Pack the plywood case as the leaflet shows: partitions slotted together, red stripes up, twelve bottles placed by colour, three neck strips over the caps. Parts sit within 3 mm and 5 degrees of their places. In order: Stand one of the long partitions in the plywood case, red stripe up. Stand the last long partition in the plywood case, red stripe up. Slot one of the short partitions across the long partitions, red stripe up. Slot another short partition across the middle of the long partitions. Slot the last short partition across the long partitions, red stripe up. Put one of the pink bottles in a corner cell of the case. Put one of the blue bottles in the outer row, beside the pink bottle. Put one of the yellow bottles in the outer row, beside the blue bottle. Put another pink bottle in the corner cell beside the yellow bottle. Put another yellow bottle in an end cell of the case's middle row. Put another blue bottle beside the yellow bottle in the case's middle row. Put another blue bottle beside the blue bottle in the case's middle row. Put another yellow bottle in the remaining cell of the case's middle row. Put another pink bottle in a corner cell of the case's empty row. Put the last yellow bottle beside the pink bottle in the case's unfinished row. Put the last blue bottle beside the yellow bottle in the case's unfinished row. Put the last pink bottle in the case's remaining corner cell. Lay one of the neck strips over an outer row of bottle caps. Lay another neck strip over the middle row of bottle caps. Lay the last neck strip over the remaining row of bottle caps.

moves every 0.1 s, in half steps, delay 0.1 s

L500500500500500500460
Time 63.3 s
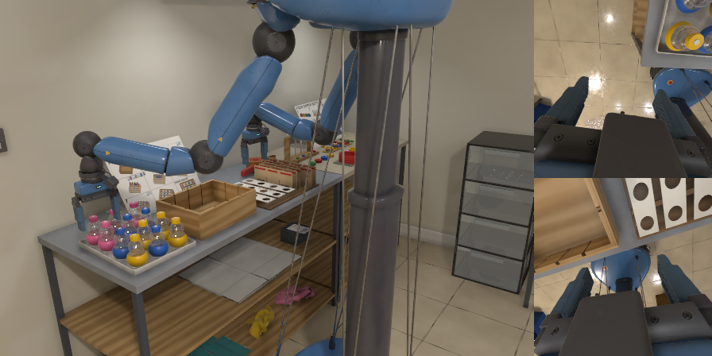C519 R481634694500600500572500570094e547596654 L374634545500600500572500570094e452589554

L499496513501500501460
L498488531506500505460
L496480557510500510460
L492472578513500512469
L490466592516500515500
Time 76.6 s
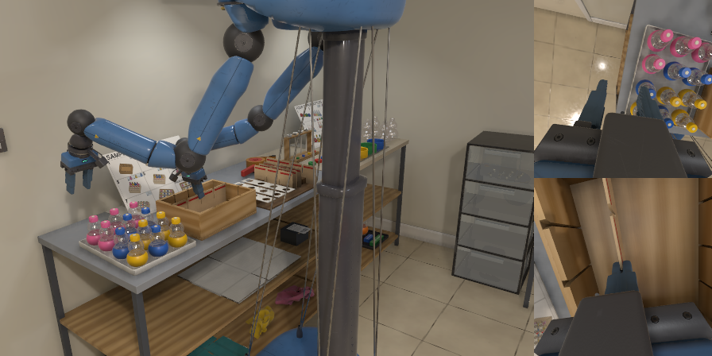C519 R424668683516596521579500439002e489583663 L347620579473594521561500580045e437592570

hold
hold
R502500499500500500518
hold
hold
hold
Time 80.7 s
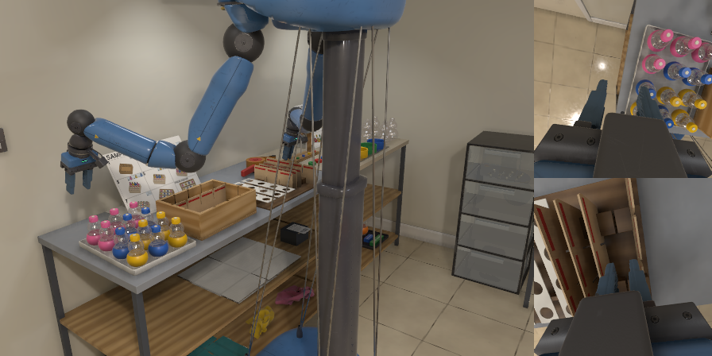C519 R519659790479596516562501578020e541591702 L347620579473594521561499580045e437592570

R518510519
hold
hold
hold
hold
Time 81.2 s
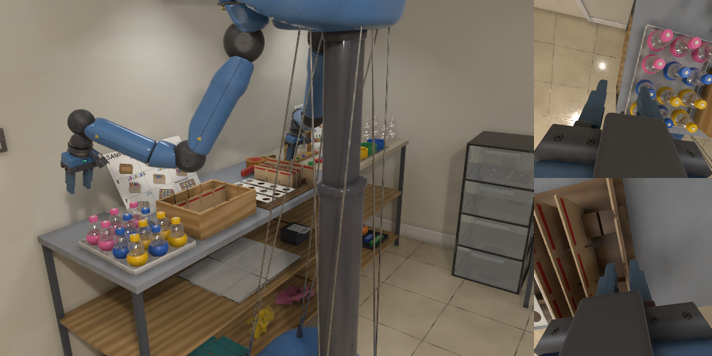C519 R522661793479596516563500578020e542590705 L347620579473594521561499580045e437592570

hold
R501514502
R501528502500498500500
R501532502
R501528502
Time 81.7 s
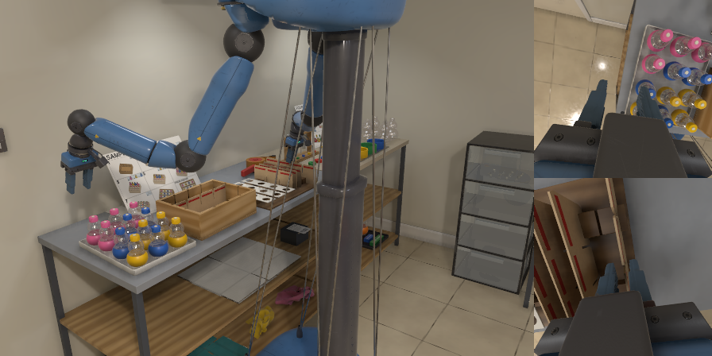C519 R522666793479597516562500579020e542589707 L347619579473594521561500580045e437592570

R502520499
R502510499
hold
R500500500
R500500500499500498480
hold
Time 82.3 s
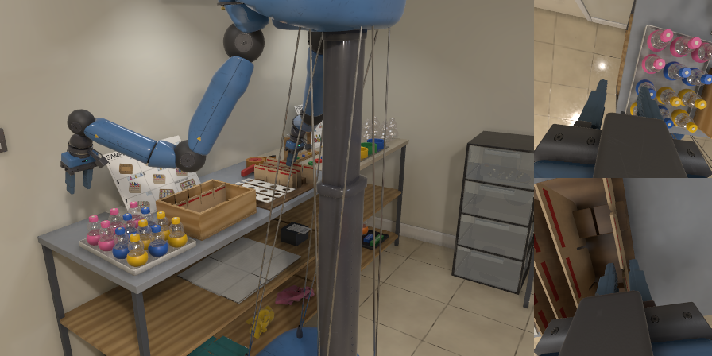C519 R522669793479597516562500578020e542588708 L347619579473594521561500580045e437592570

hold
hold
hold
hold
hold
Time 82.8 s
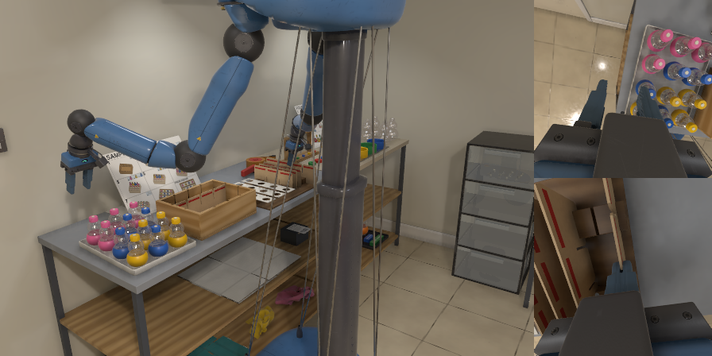C519 R522669793480597515562500579002e541588708 L347619579473594521561500580045e437592570

hold
R500478500
R500452500
R498428497
R494410489
R482408474
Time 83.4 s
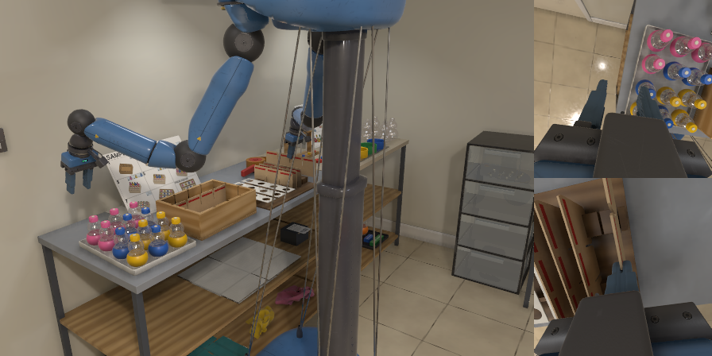C519 R521654792480597516562500578002e542591704 L347619579473594521561500580045e437592570

R471420457500498500500
R467446452500486500500
R464470452500474500500
R460486443498468501500
R452494433498466501500
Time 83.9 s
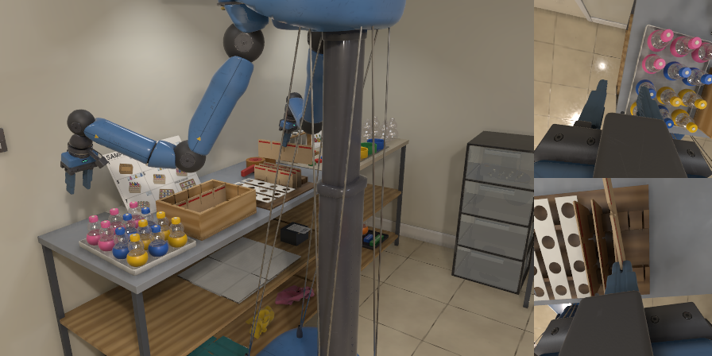C519 R512640779478597513548499588002e540596694 L347620579473594521560500580045e437592570

R446498422500466500500
R443500415500466500500
R441500412498466501500
R438500412497468500500
R439500413500468500500
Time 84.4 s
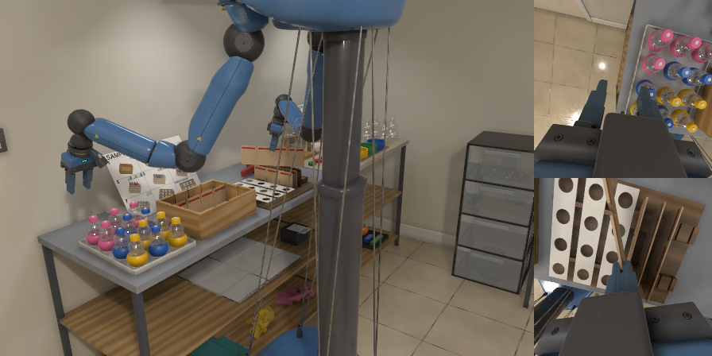C519 R498640758475597506521499598002e538600682 L347620579473594521560500580045e437592570

R440500415500466500500
R441500412498466501500
R441500412498468501500
R441500412498468501500
R439498413498466501500
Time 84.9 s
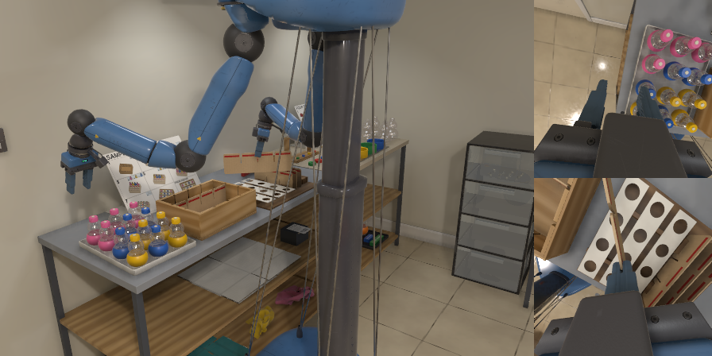C519 R479640731475597497486499599002e538602669 L347619579473594521561500580045e437592570

R440500415498466501500
R440500415500468500500
R442500413500468500500
R442500413498468501500
R442500413498468501500
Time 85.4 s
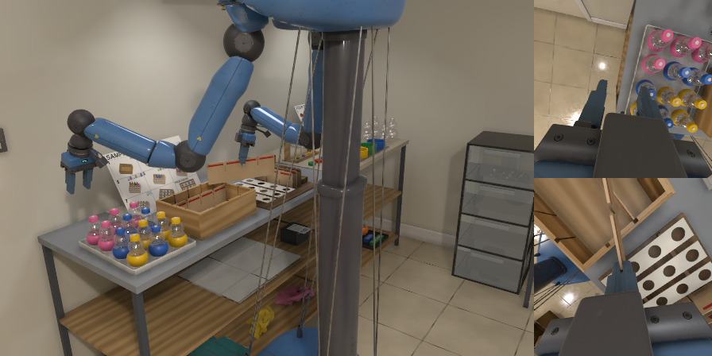C519 R463640707478597490455499590002e537603665 L347620579473594521561500580045e437592570

R442500413498466501500
R448498424498466501500
R456498438498466501500
R465500449499464498500
R470500455500466500500
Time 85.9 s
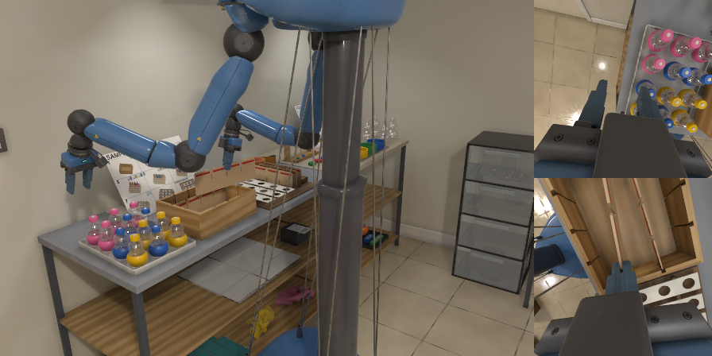C519 R450640687483597482428500570002e530602665 L347620579473594521561500580045e437592570

R463502447498476501500
R458504437498488501500
R461506441500494500500
R471508457
R484504480
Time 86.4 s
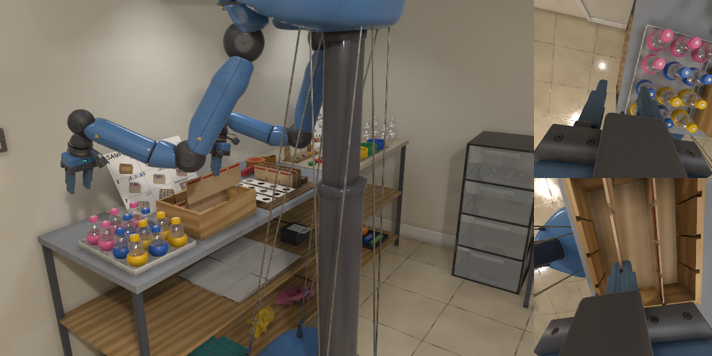C519 R440642672485597480420500560002e524600664 L347620579473594521560500580045e437592570

R496502495
hold
R503500500
hold
hold
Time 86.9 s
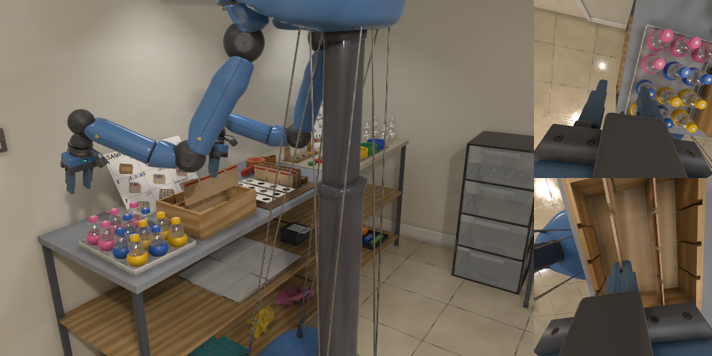C519 R439642672485597480420500560002e524600663 L347619579473594521561500580045e437592570

R499504498500502500500
R500512497
R502520499
R500528500
R500542500500500503500
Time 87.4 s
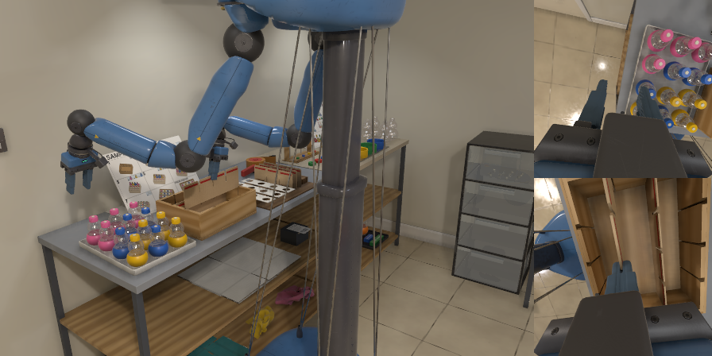C519 R439647671485597480421500561002e525601663 L347620579473594521561500580045e437592570

R500556500
R500562500
R500564500
R500558500
R500548500
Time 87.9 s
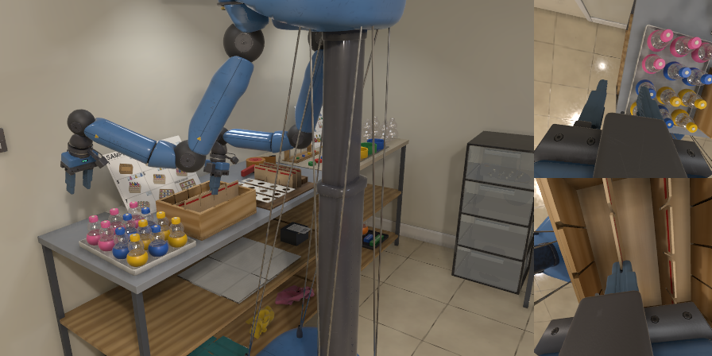C519 R439662671484597480421500561002e526601663 L347619579473594521561500580045e437592570

R500534500
R500520500
hold
hold
hold
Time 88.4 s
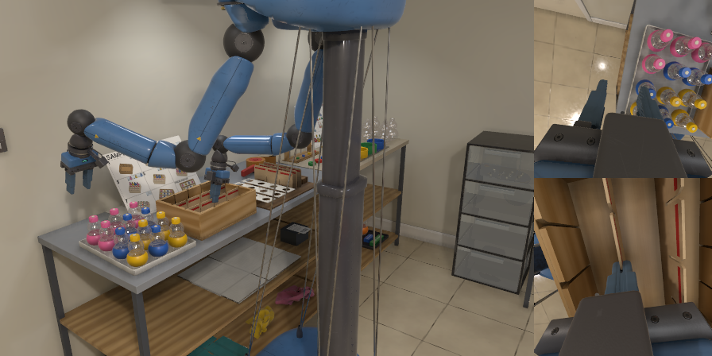C519 R439669671484597480421499561002e525601663 L347620579473594521561500580045e437592570

R501500502500500500518
hold
hold
hold
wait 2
R502496499
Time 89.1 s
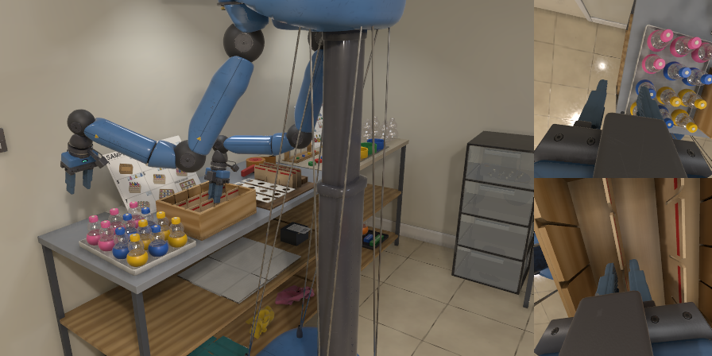C519 R439669671484597480421499561020e525601663 L347620579473594521561500580045e437592570

R503478500
R506460508
R524456537
R542462563499502498500
R542476563499514498500
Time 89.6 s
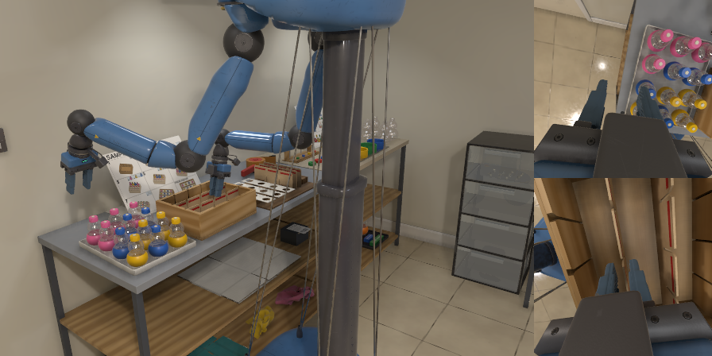C519 R443661677484597480421499561020e529602664 L346620579473594521561499580045e437592570

R534490552500526500500
R528496545500534500500
R525496544500536500500
R529496546502536499500
R532496551502536499500
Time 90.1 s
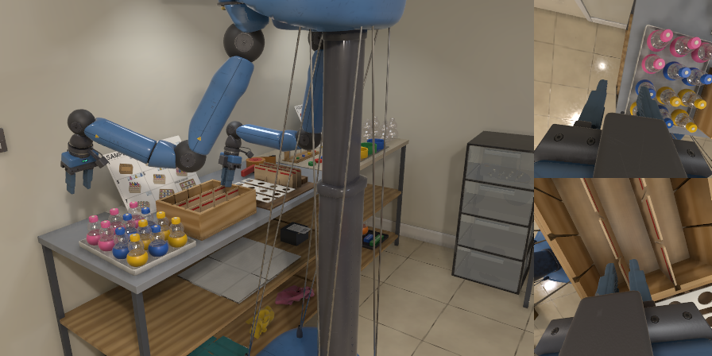C519 R451658690479596484438500578020e534602664 L347619579473594521561500580045e437592570

R536498558500536500500
R540500563500536500500
R543498568500536500500
R547500572500536500500
R548500574502536499500
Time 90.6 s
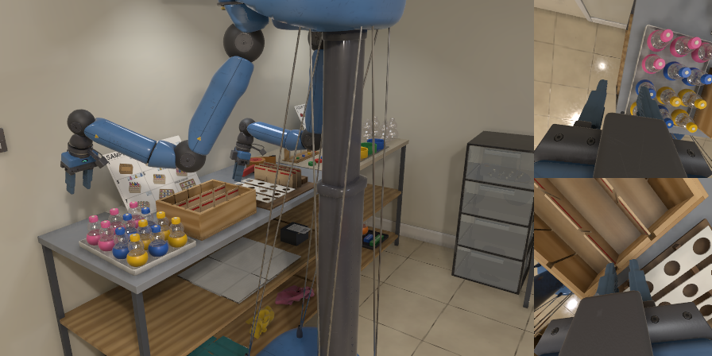C519 R463657709475597492472500596020e540603663 L347619579473594521561499580045e437592570

R548500574502536499500
R548500574502536499500
R548500574500536500500
R548500574500536500500
R548500574502538499500
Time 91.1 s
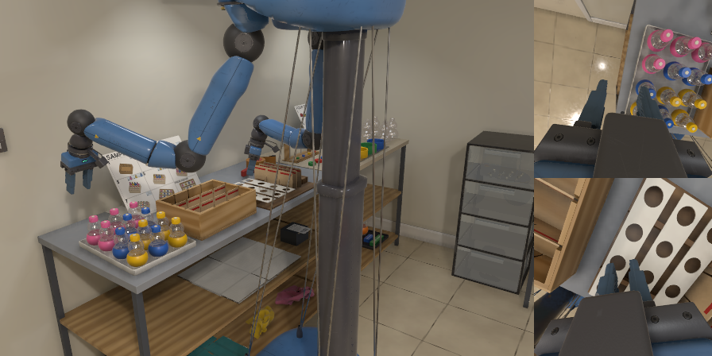C519 R476658729474597501507501600020e540603666 L347620579473594521561499580045e437592570

R546500571502538499500
R542500563502536499500
R536500556502536499500
R531498549500536500500
R527500540500536500500
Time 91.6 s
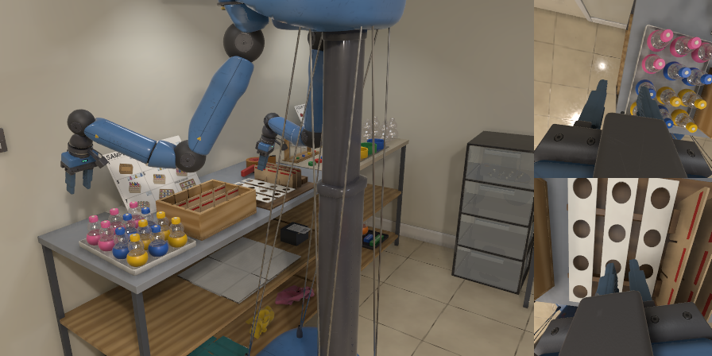C519 R488658747477597511542500591020e539602671 L347619579473594521561499580045e437592570

R526502536502534499500
R533504548502526499500
R539506559500516500500
R537512553
R528514542
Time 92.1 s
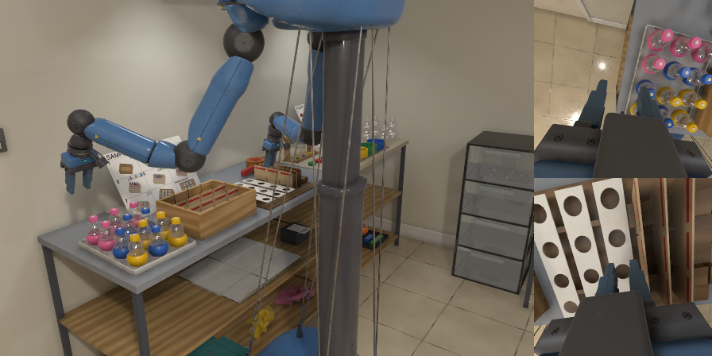C519 R496659759480597516562500579020e539601676 L347620579473594521561499580045e437592570

R515508522
R504502505
hold
hold
hold
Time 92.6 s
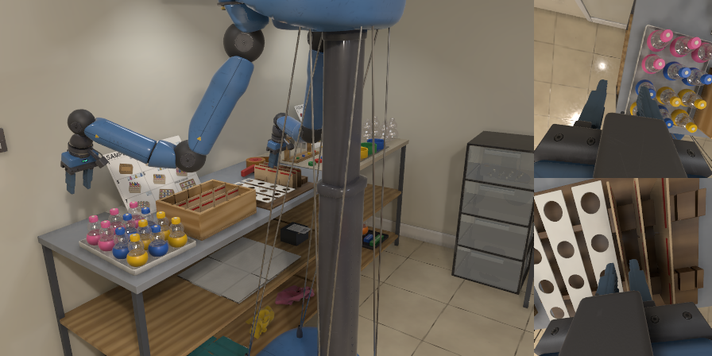C519 R499661765480597516562500579020e538600680 L347620579473594521561500580045e437592570

R500514500
R501528502
R503532500
R502528499
R502518499
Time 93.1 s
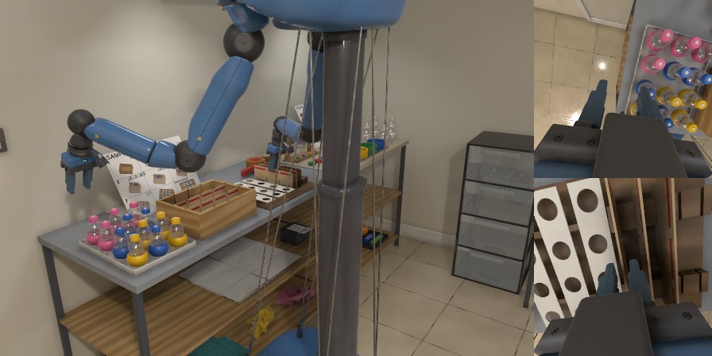C519 R500667765480597516562500579020e538600681 L347619579473594521561500580045e437592570

R500510500
R500504500
hold
R500500500500502500480
hold
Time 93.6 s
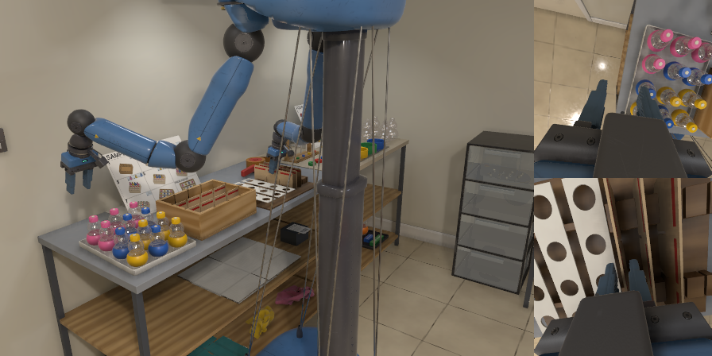C519 R500669765480597516562500578020e538600681 L347619579473594521561500580045e437592570

hold
hold
hold
hold
R502478499
R502452499
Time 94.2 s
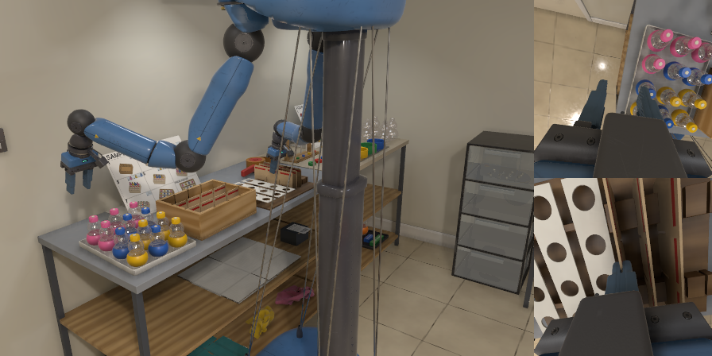C519 R500668765480597516563500578002e538600680 L347620579473594521561500580045e437592570

R496428495
R490414487
R476418466
R459430445
R447450432
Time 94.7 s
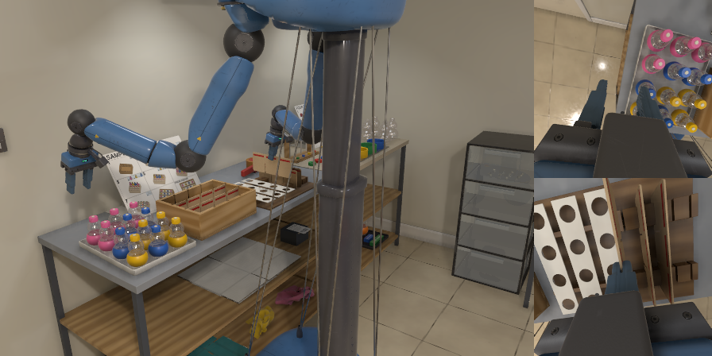C519 R497650761480597517563499578002e538601678 L347619579473594521561500580045e437592570

R439466423498498501500
R438478419
R437488417
R437494417
R436498418
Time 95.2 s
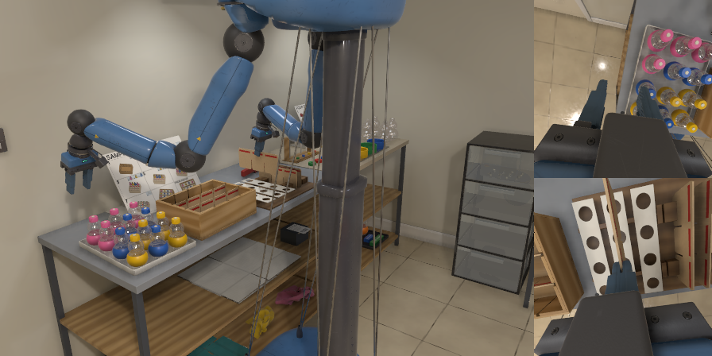C519 R481640740480597517562499578002e539602668 L347620579473594521560500580045e437592570

R436500418
R436500418
R437500417
R437500417498498501500
R436500418
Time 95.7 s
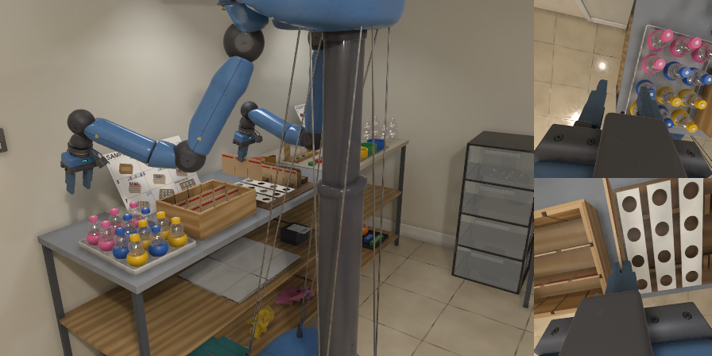C519 R462640715480597517562499578002e538603663 L347620579473594521560500580045e437592570

R436500418
R436500418
R437500417
R437498417
R437500417
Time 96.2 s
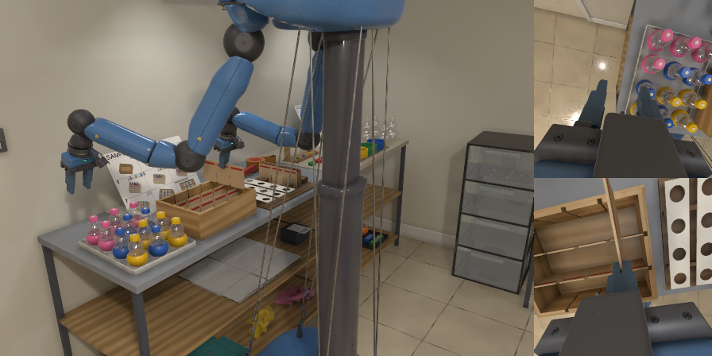C519 R444640692480597516562500579002e529602662 L347619579473594521560500580045e437592570

R437500420500498500500
R437500420
R437502420
R441504422
R454506439
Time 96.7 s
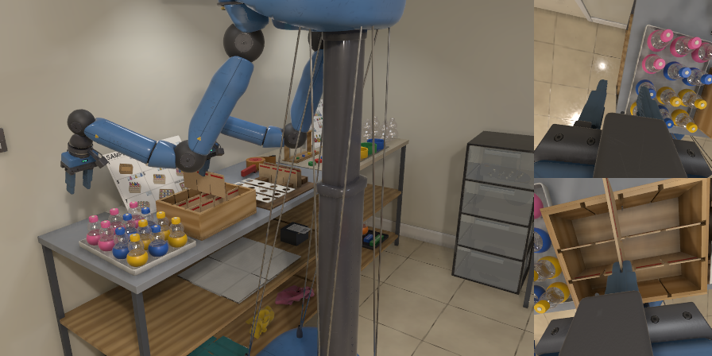C519 R426641670480597517561499579002e515598658 L347619579473594521560500580045e437592570

R469508461
R484504480
hold
hold
hold
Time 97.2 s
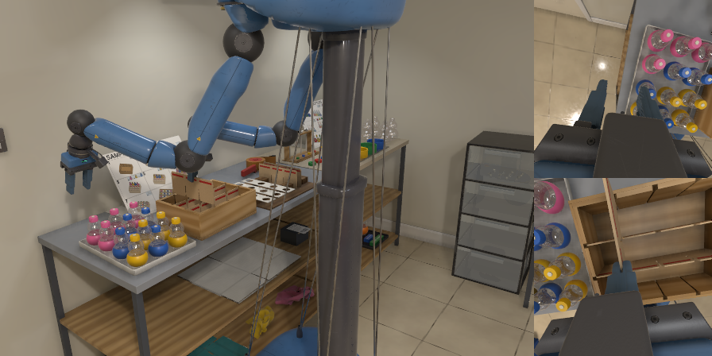C519 R420642662480597516561499579002e511596656 L347620579473594521561499580045e437592570

hold
hold
R500506500
R501512502498498501500
R501520502
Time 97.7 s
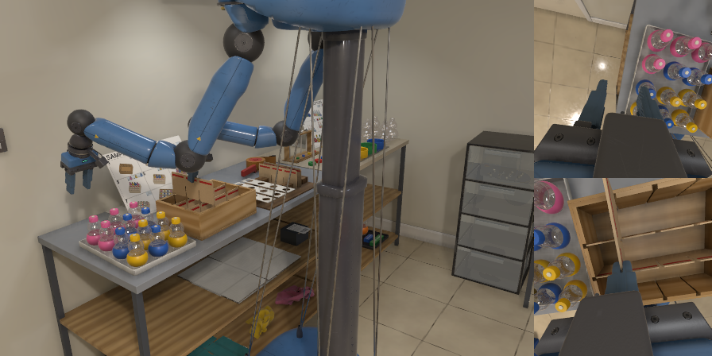C519 R420644662479597516561500580002e512597656 L347620579473594521561499580045e437592570

R500528500500500500500
R502540499
R500552500
R500564500
R500566500
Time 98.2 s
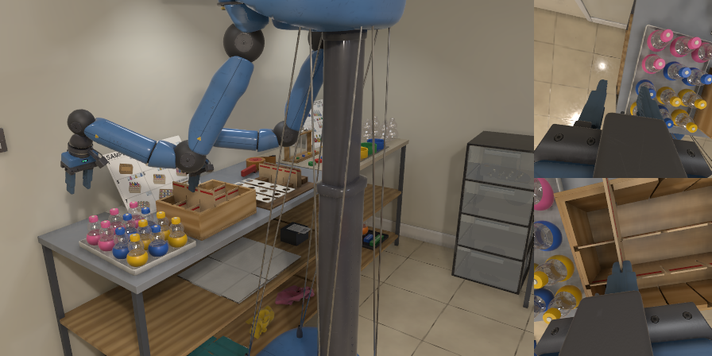C519 R420657662480597516561500579002e512597656 L347619579473594521561500580045e437592570

R502560499
R502550499
R500536500
R500520500
R500508500
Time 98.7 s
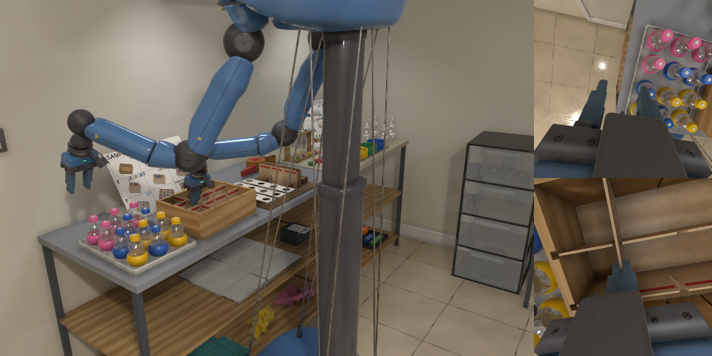C519 R420669662480597516561500579002e511596656 L347619579473594521561500580045e437592570

hold
hold
R501502502500500500518
hold
hold
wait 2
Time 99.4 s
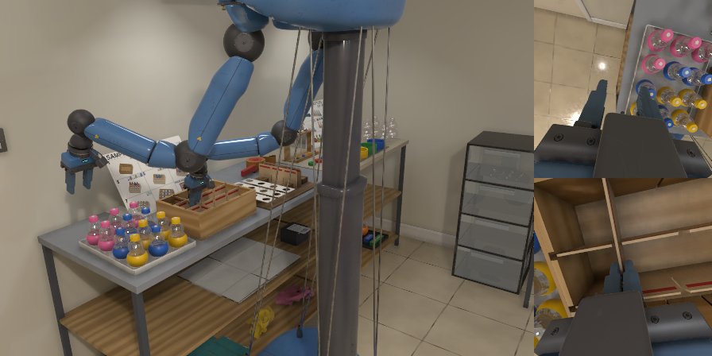C519 R420669662480597516561500580020e511596656 L347620579473594521561499580045e437592570

hold
R502486499
R502464499
R506442508
R517426522
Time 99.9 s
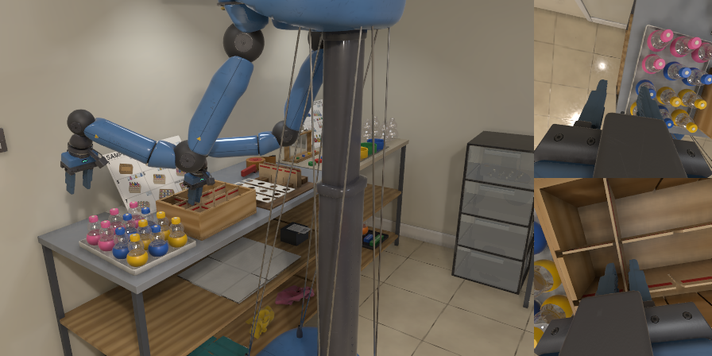C519 R421664662479597516561500580020e511596656 L347620579473594521561499580045e437592570

R535430544
R550452567
R563474580
R568486586
R568492589
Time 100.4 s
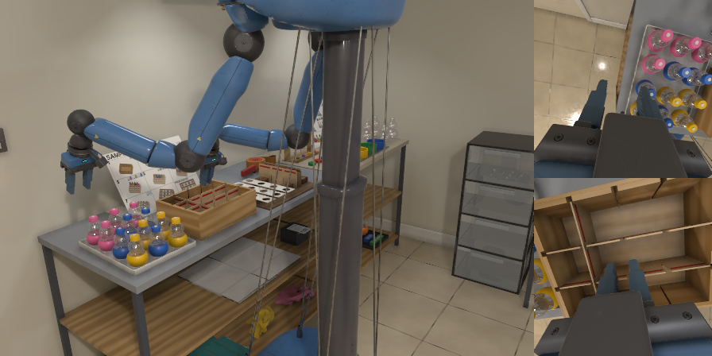C519 R435650681479597515561501580020e526601660 L347619579473594521561499580045e437592570

R567496588
R567500585
R567500585
R567500588502502499500
R567500588
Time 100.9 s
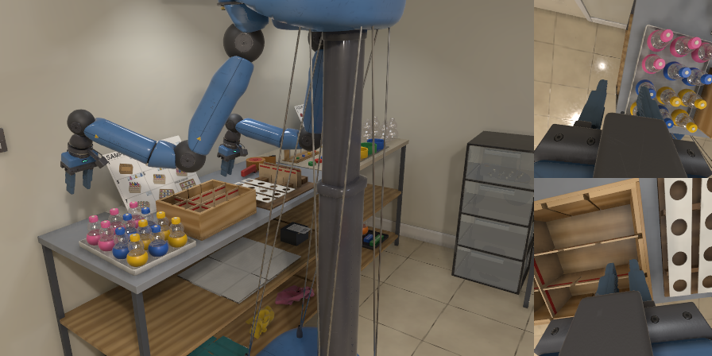C519 R453649705479597515561501579020e537603662 L347620579473594521561499580045e437592570

R567500588
R567502585
R567502585
R565500586
R567498588
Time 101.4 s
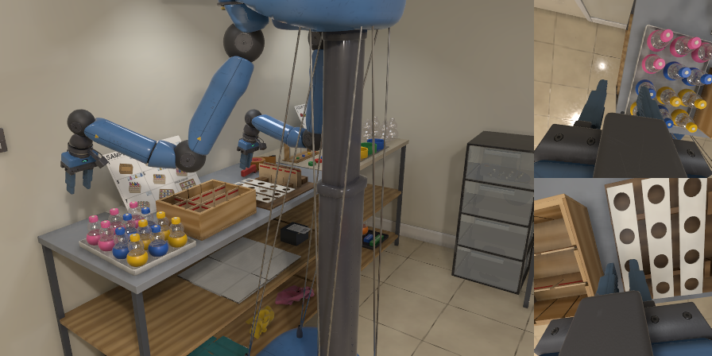C519 R470649727479597515561501579020e540603663 L347619579473594521561499580045e437592570

R568500586
R567500588502502499500
R567500588
R565504586
R565508586
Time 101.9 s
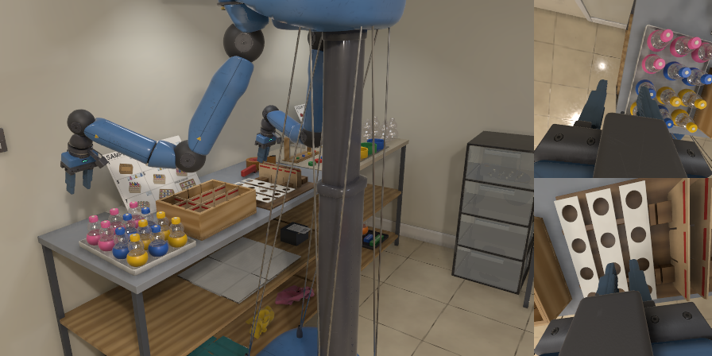C519 R490650753479597516561500579020e539602673 L347619579473594521561499580045e437592570

R564516584
R560530580
R550542563
R530546538
R512534516
